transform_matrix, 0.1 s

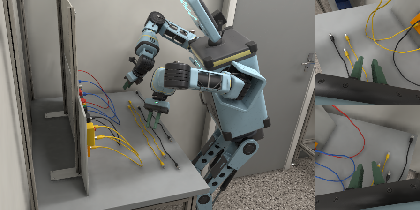R 502 -155 155, 41 -43 -80, -70 -71 3, 23. L 408 220 120, 29 57 -77, 90 -43 2, 23. Base. Camera 601 1469 848, -15 -88 -44, -99 13 7
right matrix: 0.584 -0.699 0.412 0.502 -0.550 -0.714 -0.433 -0.155 0.597 0.026 -0.802 0.155; gripper: 0.023
left matrix: 0.319 0.903 0.289 0.408 0.697 -0.430 0.574 0.220 0.643 0.018 -0.766 0.120; gripper: 0.023
base: 0.000 0.000 0.000

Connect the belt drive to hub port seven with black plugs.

right matrix: 0.463 -0.823 0.329 0.472 -0.646 -0.567 -0.511 -0.160 0.607 0.025 -0.794 0.131
left matrix: 0.191 0.968 0.161 0.370 0.746 -0.250 0.618 0.273 0.638 0.002 -0.770 0.107
